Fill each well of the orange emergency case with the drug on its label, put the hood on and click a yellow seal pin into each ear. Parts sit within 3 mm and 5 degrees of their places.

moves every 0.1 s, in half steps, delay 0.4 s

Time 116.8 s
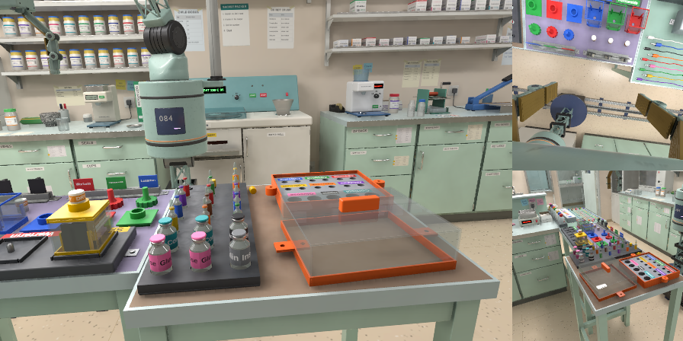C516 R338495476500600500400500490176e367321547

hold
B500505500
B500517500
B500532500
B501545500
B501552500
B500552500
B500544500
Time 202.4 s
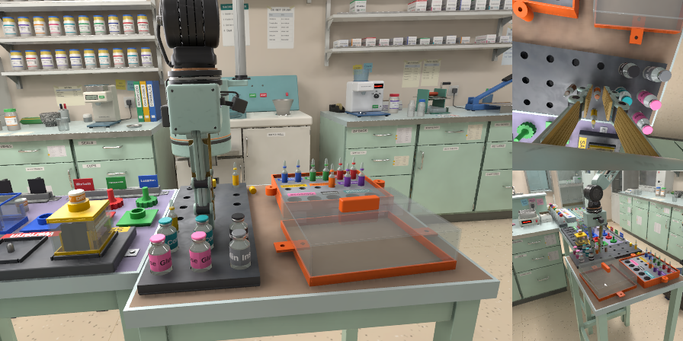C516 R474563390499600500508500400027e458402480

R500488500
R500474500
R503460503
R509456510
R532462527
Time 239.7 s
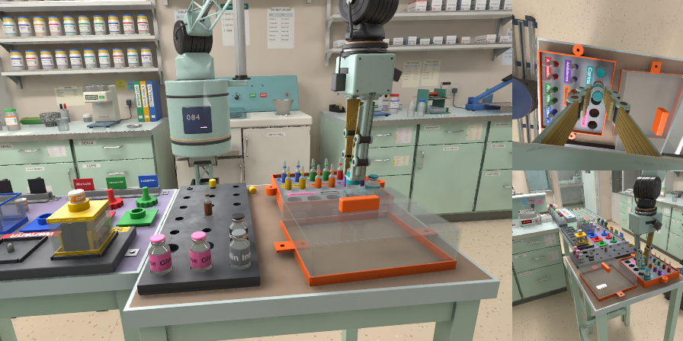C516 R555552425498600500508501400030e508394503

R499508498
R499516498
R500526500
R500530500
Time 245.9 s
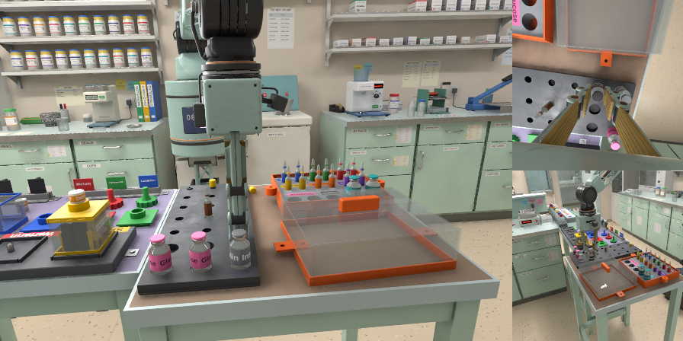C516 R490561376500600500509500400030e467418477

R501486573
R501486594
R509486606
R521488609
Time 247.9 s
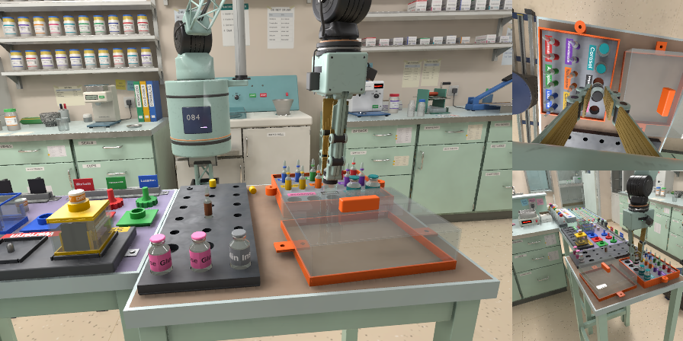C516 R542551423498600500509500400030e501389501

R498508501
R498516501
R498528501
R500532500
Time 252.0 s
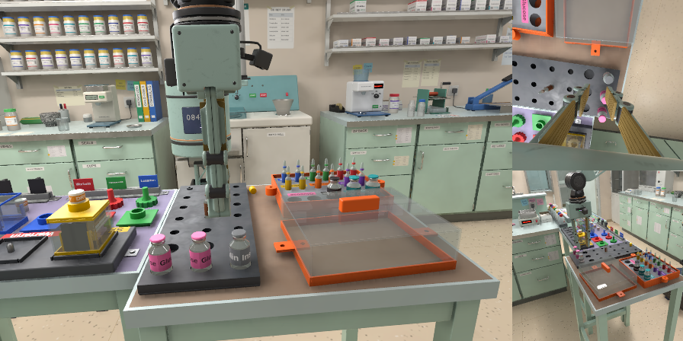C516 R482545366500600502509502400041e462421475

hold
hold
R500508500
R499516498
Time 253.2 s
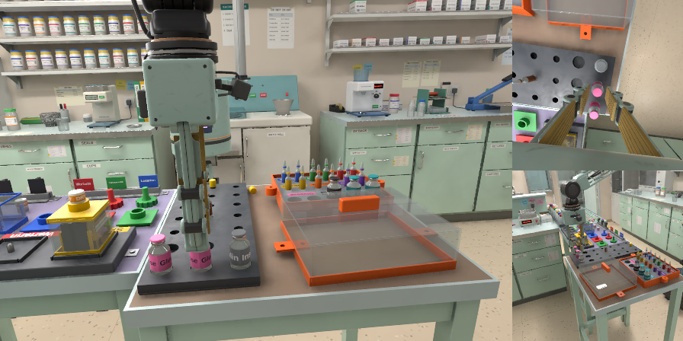C516 R476556360500600500509500400041e457436471

hold
R500500500500500500486
hold
hold
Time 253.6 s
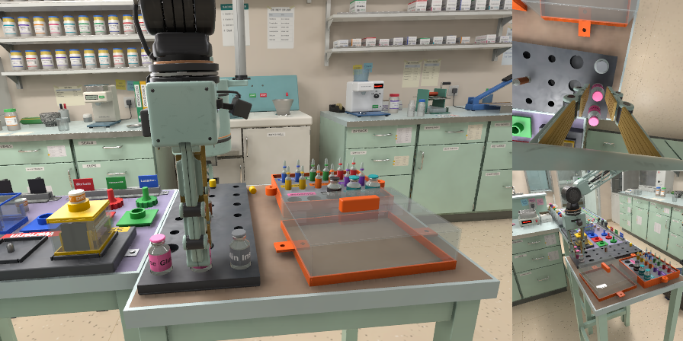C516 R476561360500600500509500400041e457440470

hold
hold
hold
R500496500
R500486500
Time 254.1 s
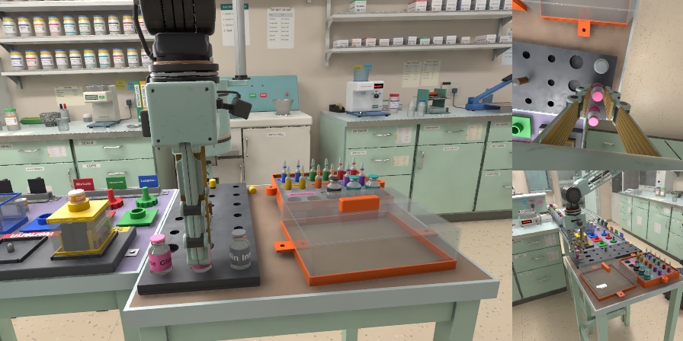C516 R476561360500600500509500400031e457440470

R500472500
R501464502
R503464510
R510474530
R518482555
R526486580
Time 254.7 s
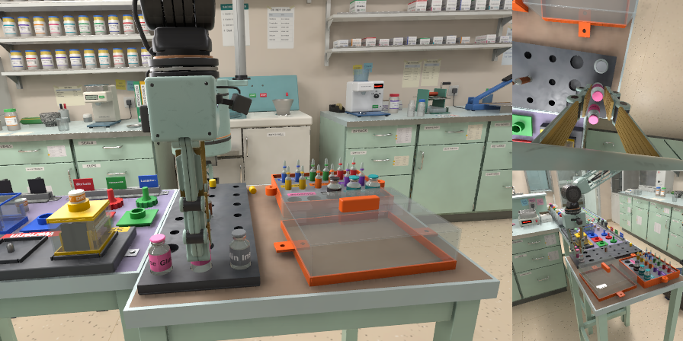C516 R476558359500600499509499400030e457436471

R531488597
R535488607
R535490613
R539492614
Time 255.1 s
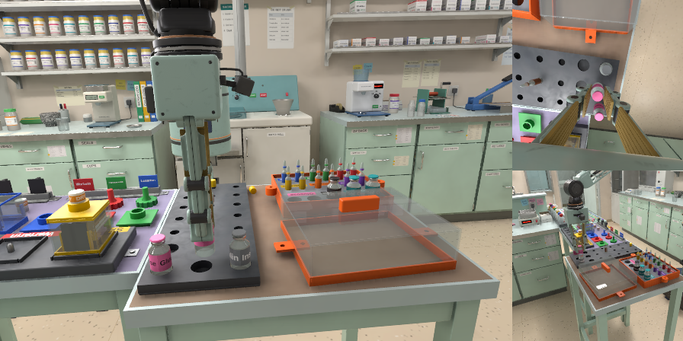C516 R478553365500600499509499400030e458424473

R545492612
R553492605
R562494600
R576496591
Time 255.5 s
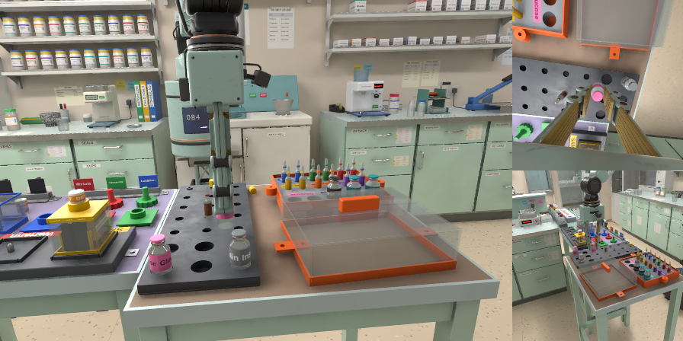C516 R486551389500600497509497400030e465394485

R589496578
R603498559
R610498540
R609504524
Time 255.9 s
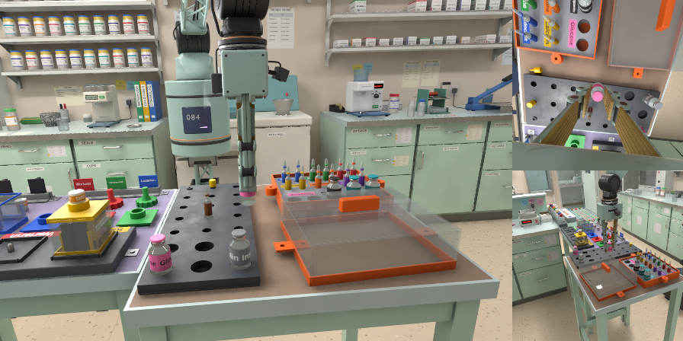C516 R496550407500600498509498400030e471384491

R603512513
R576518507
R544524505
R515518501
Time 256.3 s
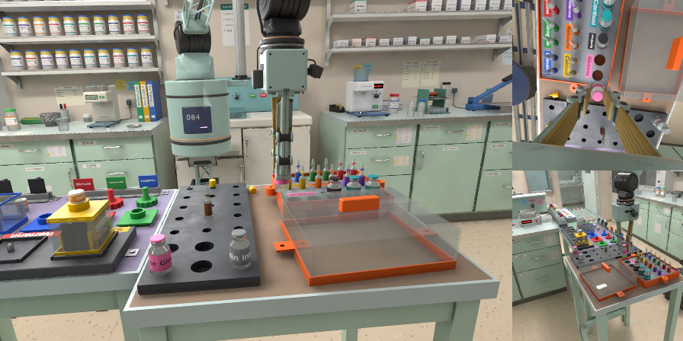C516 R515549421499600499509499400030e485380498

R504508499
hold
hold
R497508499
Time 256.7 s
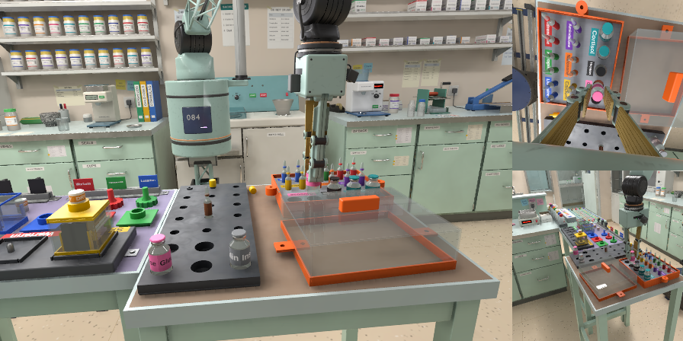C516 R531552423498600500509500400030e495387499

R497516499
R497528499
R499532498
R500530500
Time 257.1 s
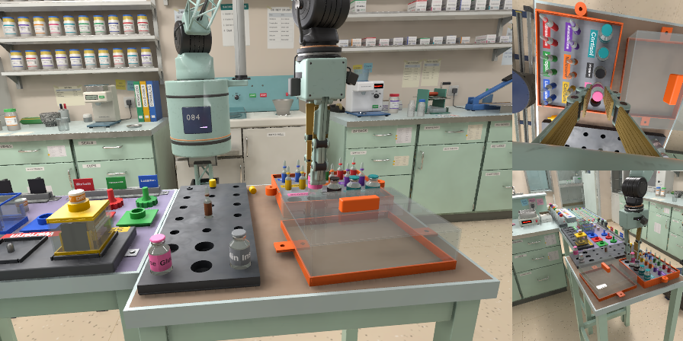C516 R532553422500600500509500400030e494387499

R500522500
R500510500
hold
hold
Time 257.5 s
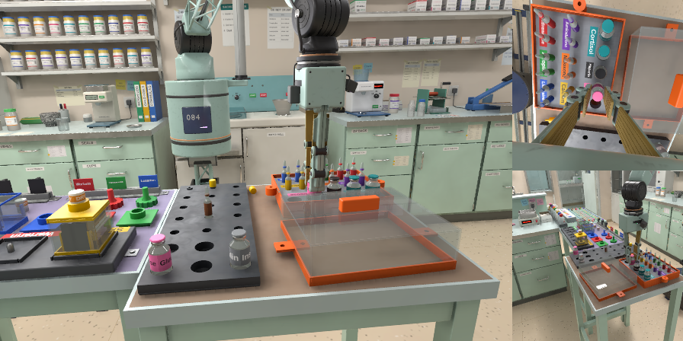C516 R531558422499600500509500400030e495390497

R500502500500500500510
hold
hold
hold
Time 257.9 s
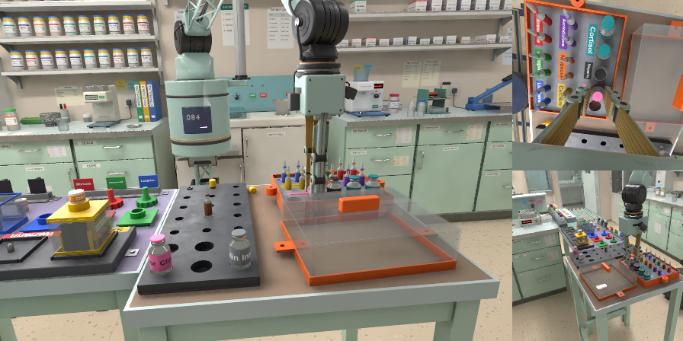C516 R532561422500600500509500400030e495392497

R500496500
R500486500
R500470500
R498444501
R494426496
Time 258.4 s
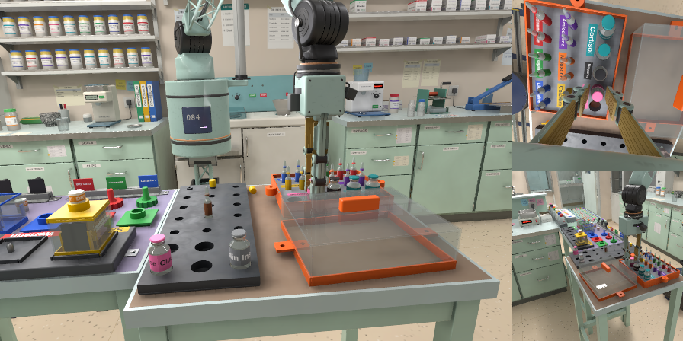C516 R532561422500600500509500400041e495392496

R476428478
R454446456
R430476434
R418492423
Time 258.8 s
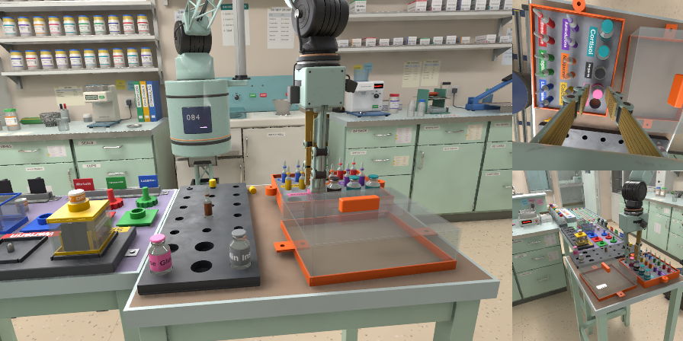C516 R531555422500600500509500400041e494388498

R413504419
R410506418
R413504419
R413504419
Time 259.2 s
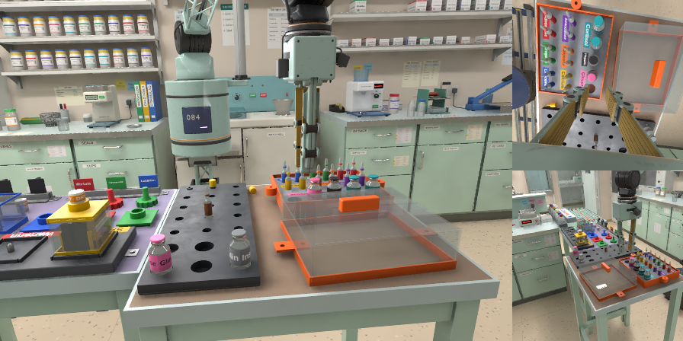C516 R523543415500600499509500400041e487383498

R413504419
R412504417
R412506417
R413506419
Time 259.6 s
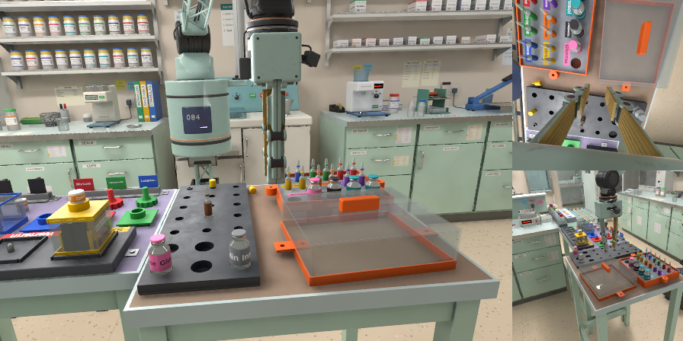C516 R505544398500600501509501400041e475391489

R413504419
R415504418
R418504423
R427504431
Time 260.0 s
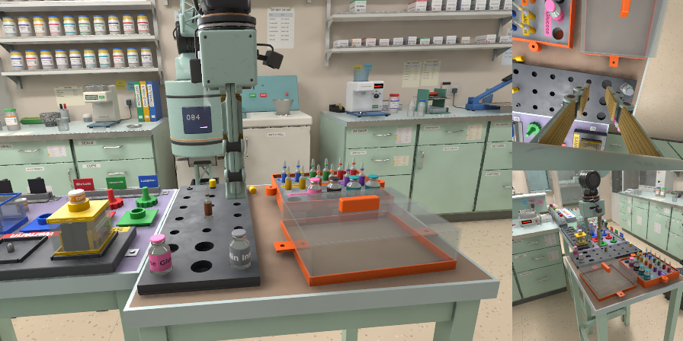C516 R487545382500600501509501400041e464402481

R448504450
R468504466
R486502483
hold
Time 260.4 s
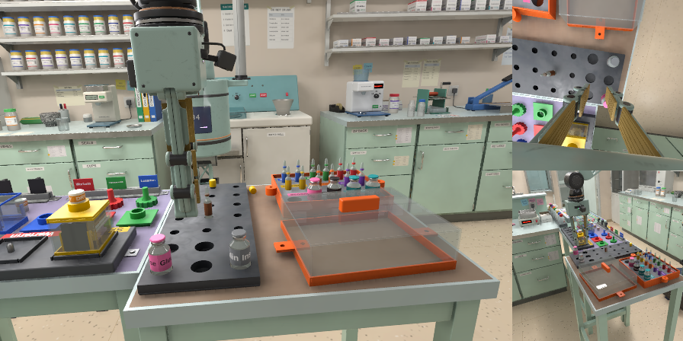C516 R469545366500600502509502400041e453418474

hold
hold
hold
hold
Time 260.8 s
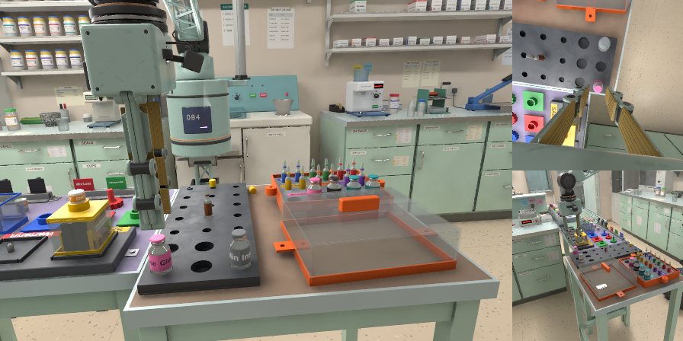C516 R461545358500600501509501400041e448429471

R500508500
R500518500
R498536501
R498548501
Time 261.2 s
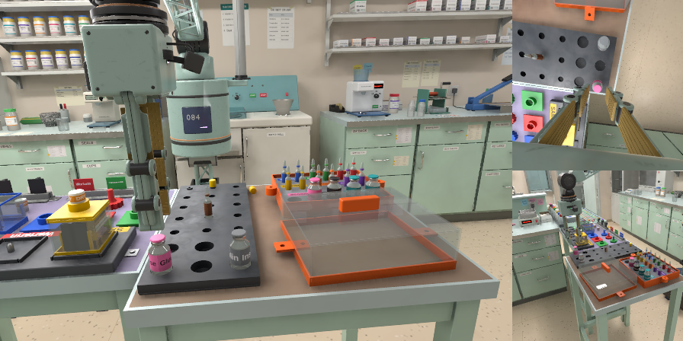C516 R461545358500600500509500400041e448428471

R497556499
R499556498
R499542498
R500526500
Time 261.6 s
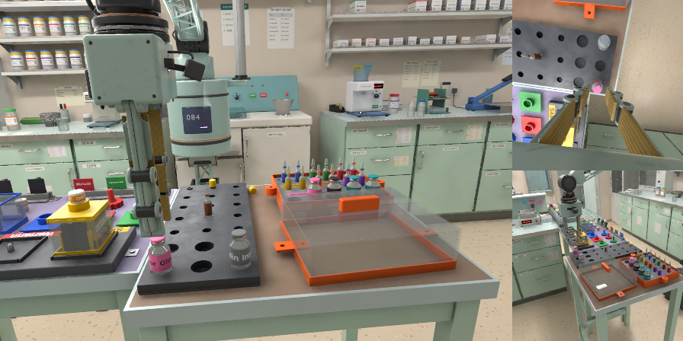C516 R461550358499600500509500400041e448432470

R500512500
R500504500
hold
R500500500500500500486
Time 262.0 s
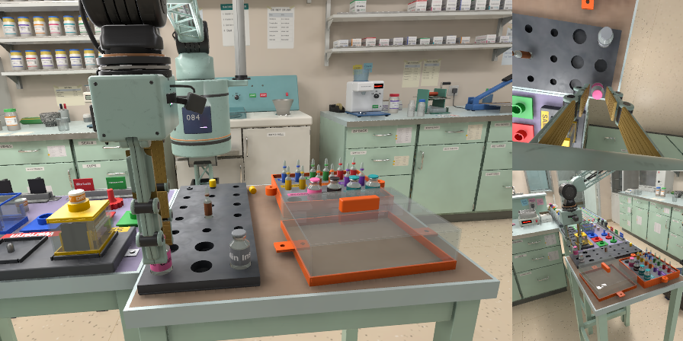C516 R461559358499600500509500400041e448438469

hold
hold
hold
R500496500
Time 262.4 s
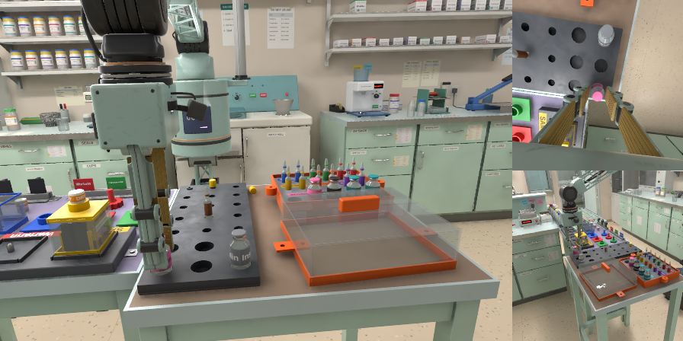C516 R461561358500600500509500400041e448438469

R500486500
R500474500500500500495
R500466500
R503468503
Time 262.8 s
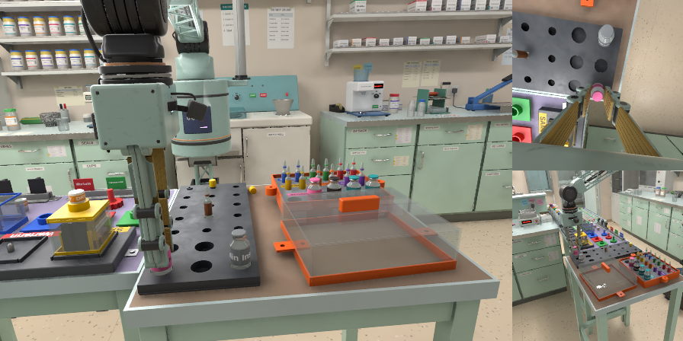C516 R461561358500600500509500400030e448438469

R514474517
R526482534
R544486557
R558488574
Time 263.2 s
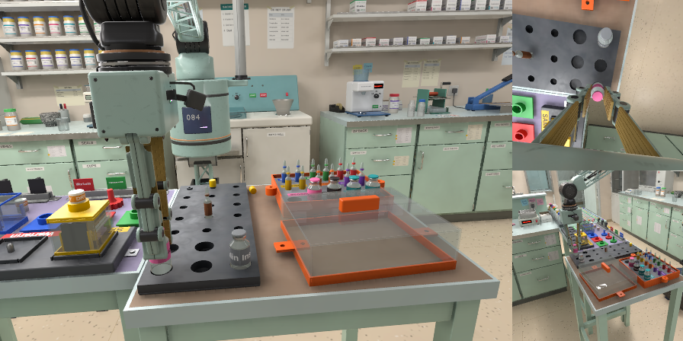C516 R461557358500600500509500400030e448435470

R568486585
R570486587
R569488589
R569490589
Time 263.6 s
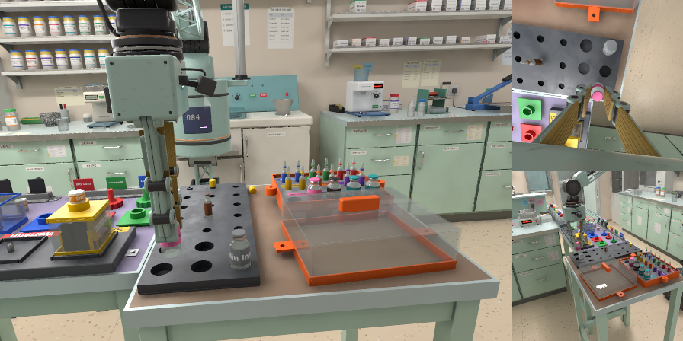C516 R467553366500600499509499400030e453416474

R569490589
R570490587
R570490587
R572490586
